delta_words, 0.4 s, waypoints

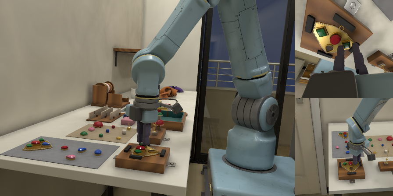R 4 205 636, 1 100 0, -55 0 83, 17. Camera 253, 1 14 99, 100 -5 0

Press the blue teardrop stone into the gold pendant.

R left 31 up 25 away 2 tipnear 3 tipleft 10 open 3
